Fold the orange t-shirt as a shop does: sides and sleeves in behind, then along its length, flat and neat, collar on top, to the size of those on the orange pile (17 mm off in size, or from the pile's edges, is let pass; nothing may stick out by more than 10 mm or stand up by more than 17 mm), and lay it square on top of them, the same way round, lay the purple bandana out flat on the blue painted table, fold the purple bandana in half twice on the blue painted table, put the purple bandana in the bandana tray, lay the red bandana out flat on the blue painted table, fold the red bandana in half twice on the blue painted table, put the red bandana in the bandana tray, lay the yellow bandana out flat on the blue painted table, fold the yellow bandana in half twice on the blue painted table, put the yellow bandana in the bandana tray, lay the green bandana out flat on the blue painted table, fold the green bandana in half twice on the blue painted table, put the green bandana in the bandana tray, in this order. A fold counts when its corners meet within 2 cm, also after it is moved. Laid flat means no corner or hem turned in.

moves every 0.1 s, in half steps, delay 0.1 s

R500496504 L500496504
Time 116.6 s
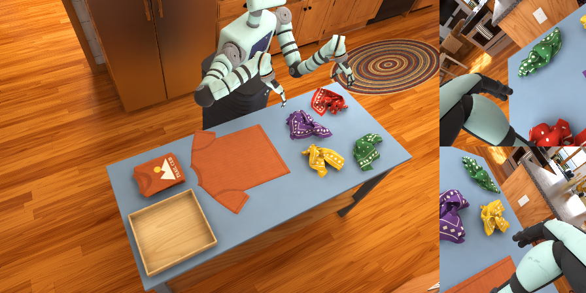C556 R563754487500600500577500436081t513490603i518589604m503590605e481731468 L655766532500600500423500564081t513510603i518411604m503410605e608782573

B500497497
L498498502 B498488489
R496498499 B497475478
B495464468
B493454460
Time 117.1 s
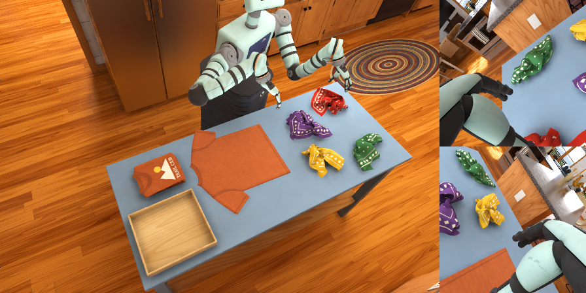C556 R554754482499600500574500433081t513490603i518589604m503590605e473731466 L648766523499600500426500567081t513510603i518411604m503410605e603782567

B492446453
B491441448
R499496504 B490439445
B489438444
B490440446
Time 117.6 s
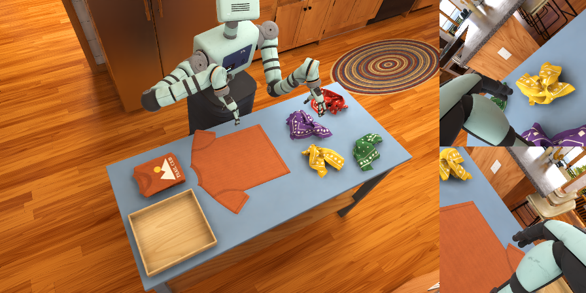C556 R505754458500600500560500420081t513490603i518589604m503590605e426730460 L606766480500600500440500580081t513510603i518411604m503410605e573782535

B491445451
B493451457
B494460465
B496471474
L509498507 B498483484
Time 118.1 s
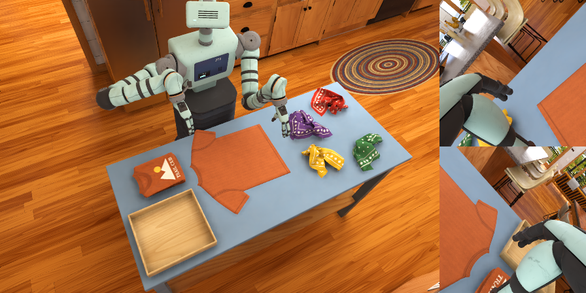C556 R460754447501600500546500411081t513490603i518589604m503590605e382730462 L564766452500600501454500589081t513510603i518411604m503410605e540783511

hold
hold
hold
hold
hold
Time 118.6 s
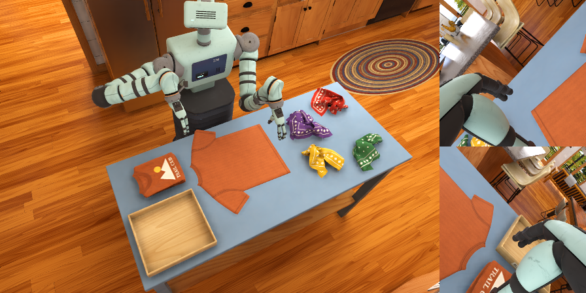C556 R458754447500600500544500410081t513490603i518589604m503590605e375731463 L562766451500600500456500590081t513510603i518411604m503410605e535783507

hold
hold
hold
hold
hold
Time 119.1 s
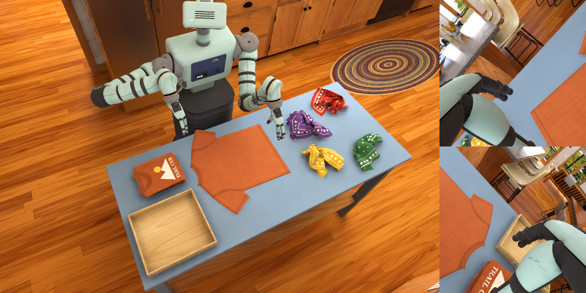C556 R457754447500600500544500410081t513490603i518589604m503590605e375731463 L560766450500600500456500590081t513510603i518411604m503410605e534782507

hold
L498488496496502499500
L498472486489504495500e534496498
L497458474483506492500e560490499
L494450467478510489500e581484500
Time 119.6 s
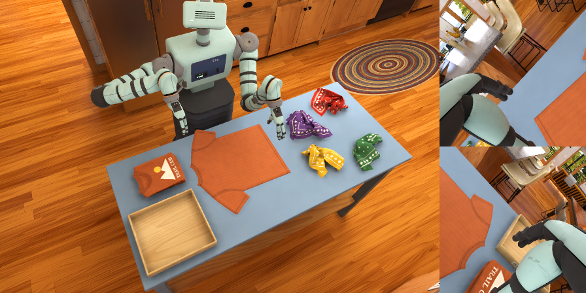C556 R457754447500600500544500410081t513490603i518589604m503590605e375731463 L560762448503600495458506590081t513510603i518411604m503410605e537782507

L487450461478514489500e601474506
L481464464483518490500e617464514
L486486471491518491500e624454525
L500514482500514496500e625444535
L517540494508506503500e619438548
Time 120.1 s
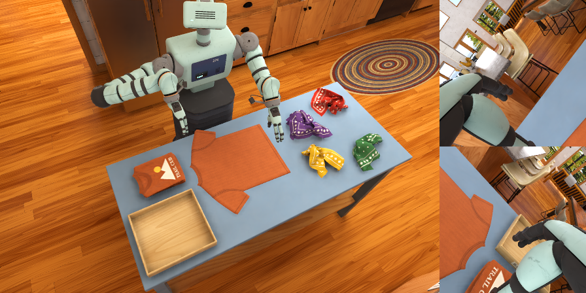C556 R457754447500600500544500410081t513490603i518589604m503590605e375731463 L557754437512597481472522593081t513510603i518411604m503410605e564774509

L539556507515500508500e608434555
L557562519518492512500e592436559
L566560528518486514500e574444557
L564546530514484514500e557452551
L552532526510486513500e537464540
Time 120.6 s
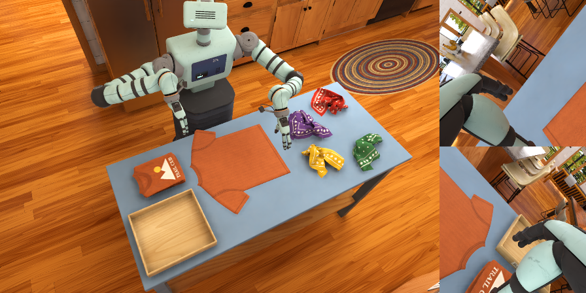C556 R457754447500600500544500410081t513490603i518589604m503590605e375731464 L569770441505600496465506594081t513510603i518411604m503410605e591757524

L531518518507490507500e519478522
L513504508e507492509
hold
L498496502
hold
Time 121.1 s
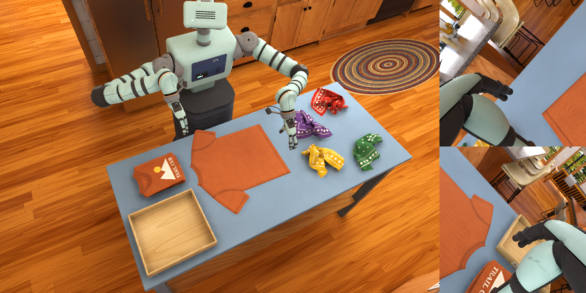C556 R457754447500600500544500410081t513490603i518589604m503590605e375731463 L575774443500600500459500591081t513510603i518411604m503410605e597751530

L500498502500500502500
R500506502e493482509 L500508502e502506498
R500524500e488476520 L500526502e508518497
R502540500502500500500e503534494 L500540500e511530495
R503554496504500501500e521604461 L502550500e513538492
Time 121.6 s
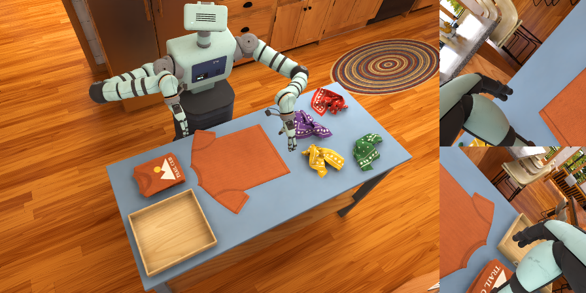C556 R457758447500600500544500410081t513490603i518589604m503590605e373728466 L575779444500600500459500591081t513510603i518411604m503410605e598753530

R505564489504500501500e521606461 L502550500502500500500e513538492
R504562487504500503500e515574476 L500540500e513534492
R503554492504500503500e512554480 L499530504e513530492
R505558495506500503500e510554481 L497530506498500500500e515530492
R505554495e510550481 L499524506e515526492
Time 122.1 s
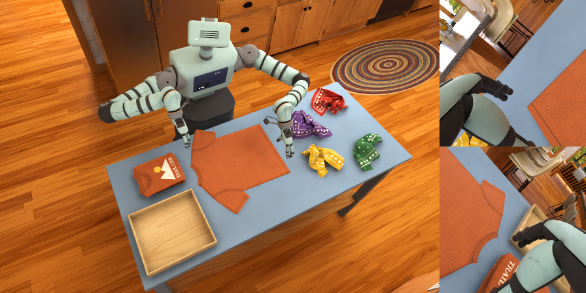C556 R458774444498600505544506410081t513490603i518589604m503590605e377750458 L575791443500600501459499591081t513510603i518411604m503410605e602763528

R503532496502500502500e508536485 L500510504e513514492
L500494502e508498499
R498496502
L497494506
hold
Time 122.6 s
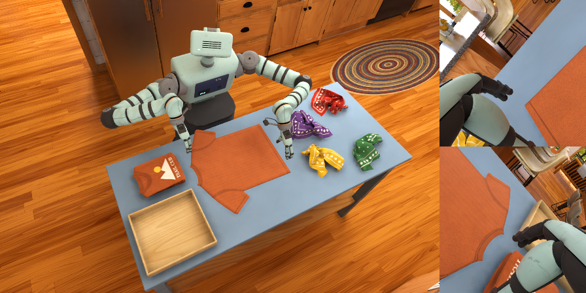C556 R459782443496600507544508410081t513490603i518589604m503590605e378756456 L575794443500600500459499591081t513510603i518411604m503410605e605765527

hold
R505500493t500505501i500495501m500495500 L502502498t500495501i500505501m500505500
R511500489t500510501i500490501m500489500 Lt500490501i500510501m500511500
R518502482t500511501i500488501m500488500 L502500500t500489501i500512501m500512500
R527504474498500498500t500513500i500488500m500488500 L504500498498500498500t500487500i500512500m500512500
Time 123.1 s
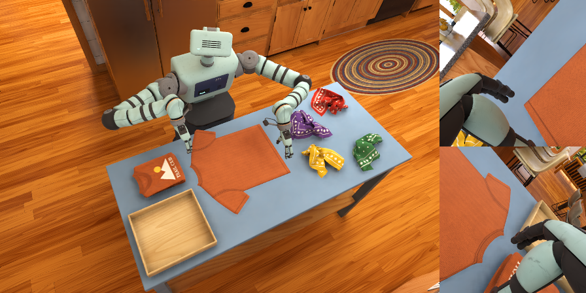C556 R461783441496600508544508411073t513496605i518582606m503583605e380757455 L575794443500600501459499591073t513504605i518418606m504417605e605765527

R536508465t500512500i500489500m500488500 L503500496t500488500i500511500m500512500
R543508454498502498500t500511500i500489500m500488500e554540461 L503500494t500489500i500511500m500512500
R550510447t500502500i500497500m500495500e562544460 L505502493t500498500i500503500m500505500
R555512443496502499500t500509500i500496500m500498500e566544464 L507502493t500491500i500504500m500502500
R559512438t500501500m500498500e568546467 L507502491t500499500m500502500
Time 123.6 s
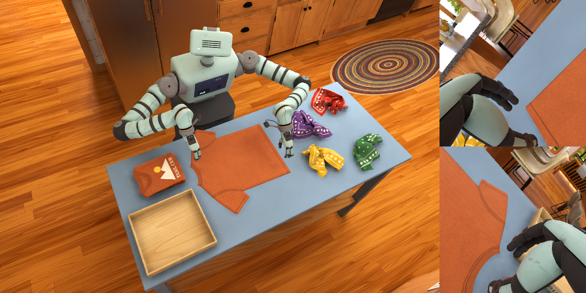C556 R472786428497600507543507410046t513509605i518568606m503568605e392765445 L576795441500600500459500591046t513491605i518432606m504432605e604766526

R561514436496500499500t500504500i500495500m500495500e573546473 L507502491t500496500i500505500m500505500
R564516434496500499500t500502500i500497500m500498500e576548476 L505504491t500498500i500503500m500502500
R566516431496502497500t501514498i500491499m500496499e578544482 L505504489t501486498i500509499m500504499
R566518431496502497500t500501500i500499500m500498500e579540486 L507506489t500499500i500501500m500502500
R564518432494502497500t500505499i500496499m500497499e580534492 L507506489t500495499i500504499m500503499
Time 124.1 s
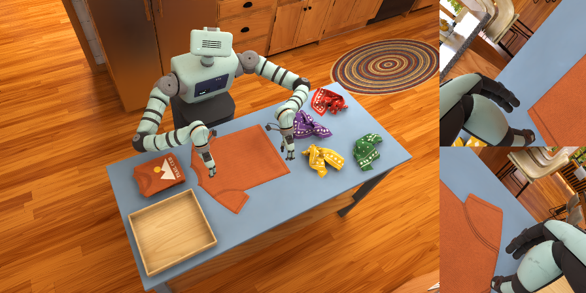C556 R490790409498600505542505409031t513519604i518561605m504564605e411776438 L578797438500600500459500591031t513481604i518439605m504436605e603767525

R562518432t499495500i500503500m500500501e576528497 L507506489t499505500i500497500m500500501
R561518436t500497500 L507504489
R555520441496502499500m500501500 L507506491
R549518443494502497500 L505506491
R544518450 L505506491
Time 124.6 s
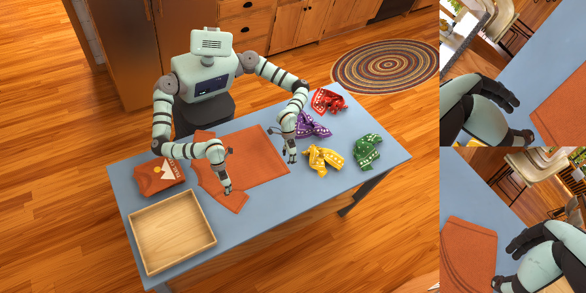C556 R507796391499600502541503409035t513516604i518563605m504563605e432781436 L581799434500600500459500591035t513484604i518437605m504436606e602769523

R537520457 L503506492
R528518466 L503506492m500500499
R521518475 L503508494
R514518480 L501510496
R510522485 L501514496
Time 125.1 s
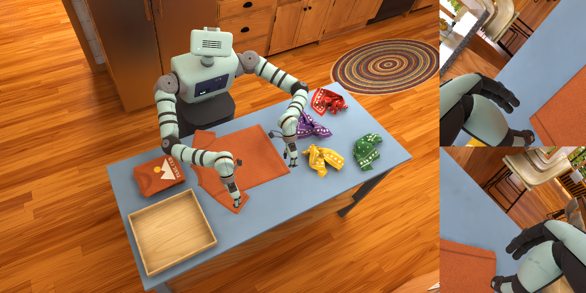C556 R516802380499600501541501409035t513516604i518563605m504564605e444780437 L582802431500600500459500591035t513485604i518437605m504437605e601771521

R509524489 L501520494
R507526491 L503526494
R507528491 L503528496
R507528491 L501528496
R505524493 L501526496
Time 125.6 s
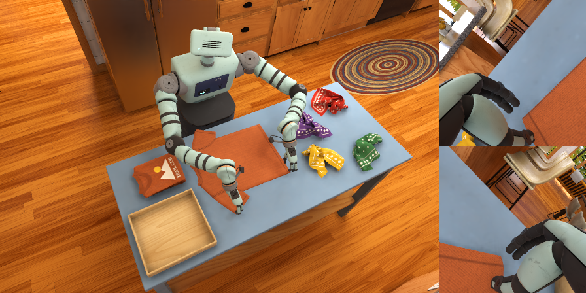C556 R519810377500600501541501409035t513516604i518563605m504564605e448781438 L583810429500600500459500591035t513485604i518437605m504437605e600774521

R501520496 L500524498
R502514500 L500516498
R500508500 L500508500
hold
L498498502
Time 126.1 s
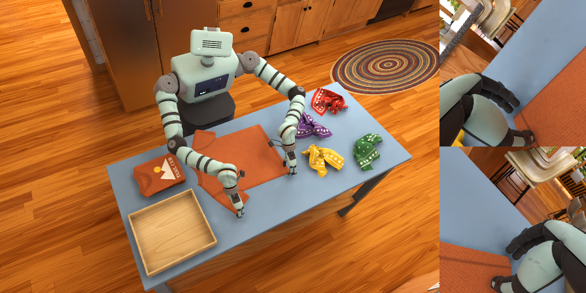C556 R520815375500600501541501409035t513516604i518563605m504564605e450782439 L583815428500600500459500591035t513485604i518437605m504437605e599778520

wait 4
R497494504 L498494502
L497494504
hold
R499496504 L498496502
hold
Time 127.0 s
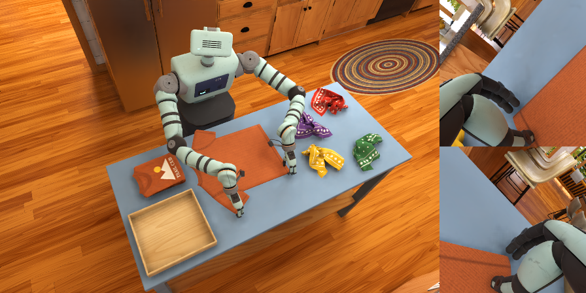C556 R519815375500600501541501409035t513516604i518563605m504564605e449783439 L583815429500600500459500591035t513485604i518437605m504437605e599778521

hold
R498498502 L498498502
R498500502
R497502504 L498500502
R497502504
R498502502
R498502502 L498498502
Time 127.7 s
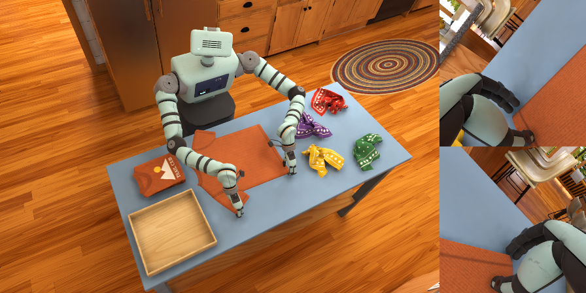C556 R519816375500600501541501409035t513516604i518563605m504564605e449783439 L583815428500600500459500591035t513485604i518437605m504437605e599778521

R498502502 L498500502
R498504502 L498502500
R498504502 L500502500
L500502500
Rt500500501
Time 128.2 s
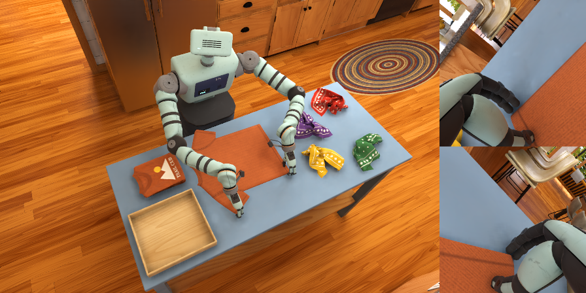C556 R519816376500600501541501409035t513516604i518563605m504564605e450783439 L583816429500600500459500591036t513485604i518437605m504437605e599778521

hold
Rt500499501
Lt500499501
Rt500501500i500499500 Li500501500
R496504502t500502500 L498500502t500498500
R497504504t501510498i500494499m500497499 L497500504t501491499i500506500m500503500
R497502504t502519496i500489498m500494499 L497500506t500496500i500502500
R495502505t503528491i499483496m500491498 L497500506t500496500i500504500m500504500
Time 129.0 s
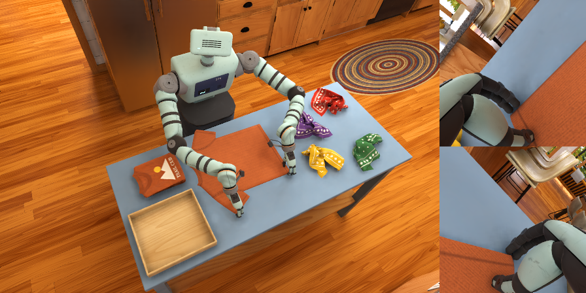C556 R519816376500600501541501409032t512518604i518562605m504563605e449783439 L583816429500600500459500591033t512483604i518438605m504437605e599778521

R495502505t503524491i499485496m500491498 L497502504t500497500i500503500m500504500
R497500506t502517493i500488496m500492498 L497502504t500497500i500504500m500504500
R497500508t501511496i500490497m500494499 L499500506i500504500m500504500
R497502506m500495500 L499500508t501497500i500504500m500504500
R497504506t501512495i499488496m500495499 L497500508t500497500i500505500m500504500
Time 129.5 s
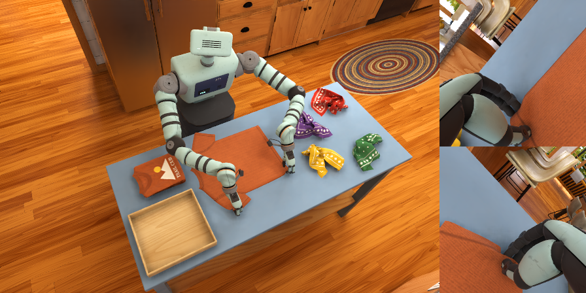C556 R519817377500600500541500409000t515538599i518550603m504552602e448785439 L582816430500600500459500591022t512478604i518444605m504443605e599778521

R495504509t501513494i499486495m500494499 L495500509t500498500i500505500m500504500
R493506511i500485495 L495500509t500498500i500505500m500504500
R493504511t501514493i500484494m500494498 L495500509t500499501i500505500m500504500
Rm501494498 Lt500499501i500505500m500504500
Rt501515493i499484494m501493498 Lt500499501i500505500m500504500
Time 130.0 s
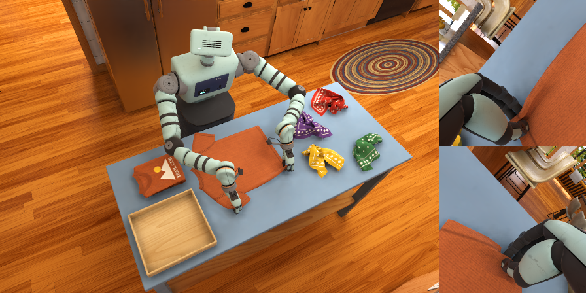C556 R518817379500600500541500409000t515539600i518551604m503550604e446786440 L582816432500600500459500591010t513472603i518450605m504449605e600779523

L498502502t500498501i500506500m500504500
Ri499483494 Lt500497500i500506499m500505500
R498504502t501516492 Lt500496500i500507498m500505500
Rm500494497 L500504500t500495500i500507498m500505500
Rt500518491i497483493 Lt500499500i500503499m500505500
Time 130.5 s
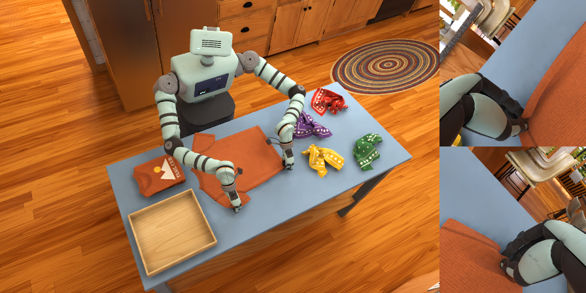C556 R518817379500600500541500409000t516538601i520549605m504548604e446786440 L581816432500600500459500591002t513470605i518456606m504455605e600779523

Rm500494497 Li499501500m500506500
R500504502 L500506502t500497499i499503499
Lt502484495i499510496m500504497
Rm500494497 Lt503474490i498517492m500506495
Lt504469485i497521489m501509493
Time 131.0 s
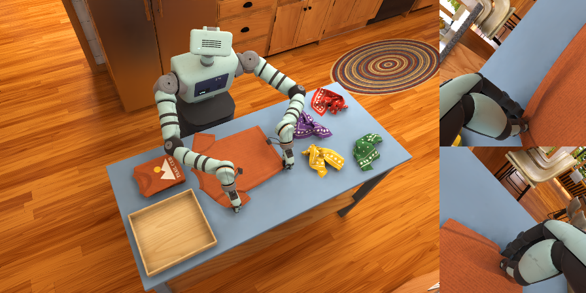C556 R518816379500600500541500409000t515538601i520549605m504547604e446786440 L581816432500600500459500591000t512470605i518457606m503459606e600779523

Ri497482492 Lm501509494
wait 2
R498504502
hold
Lt504471485
R498500502 L500502502
R497496504 L498500502
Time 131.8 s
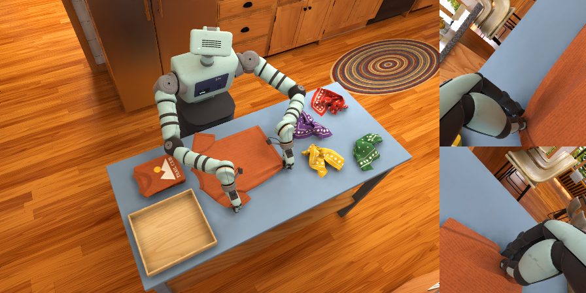C556 R518816379500600500541500409000t515538601i519550605m504547604e446786440 L581816432500600500459500591000t512468605i518458606m502460604e600779523

R495488509 L499496504
R494478513 L497490506
R494470515t501518491 L495484509
R492464515m500495498 L495480509
R490462515 L495480509m502507496
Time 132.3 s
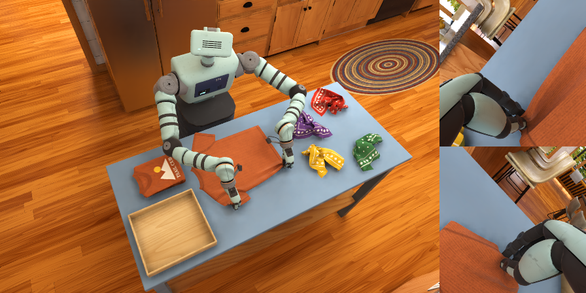C556 R517812381500600500541500409000t515539601i519549605m504546603e444786439 L581814433500600500459500591000t512467604i518458605m502460604e601778523

R490464515t501519490 L495480507
R492468515500500500500m500495498 L497480504
R492472513i497481492 L497482506
R493478511 L497488506
R497484508 L497490504
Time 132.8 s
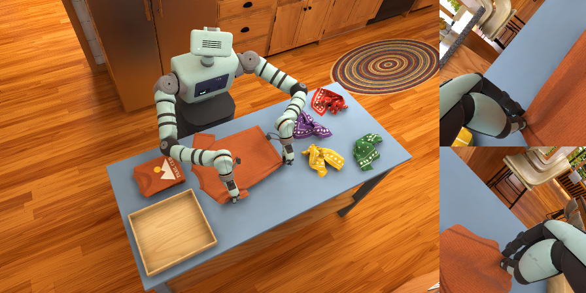C556 R515804385500600500541500409000t515539601i521549605m503545603e441784438 L580810434500600500459500591000t512467604i518458605m502460604e601775524

R499490506m501495498
hold
hold
Rt502518490
Rm500494497
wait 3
R497494506 L499496504
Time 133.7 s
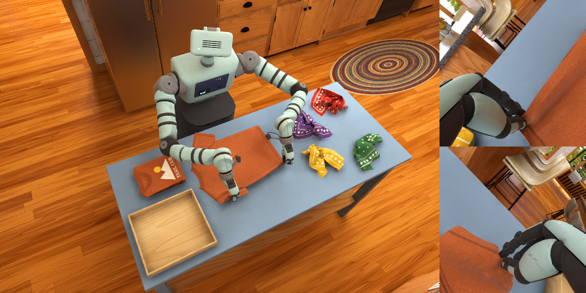C556 R514802386500600500541500409000t514540601i523546605m503545603e441783438 L580809435500600500459500591000t512467604i518458605m502460604e602775524

R493490511498500498500 L499494504498500500500
R490484517496500499500 L497494506496500499500
R489480524496500499500 L495492511496500497500
R485476528494500497500 L496490513494500497500
R484474534494500497500 L494490513494500499500
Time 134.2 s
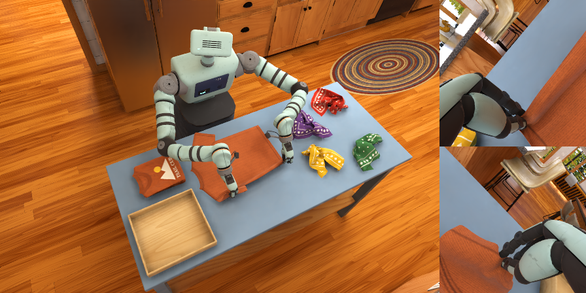C556 R513799389501600497541497409000t514540601i523546605m503545603e438784438 L580808436502600497459504591000t512467604i518458605m502460604e602775525

R483472538494500497500 L494490515492500497500
R481470539492500497500 L494490515491500495500
R481472541492500497500 L494490515492500497500
R481474541492500497500 L492490517492500497500
R481476541492500497500 L492490517491500495500
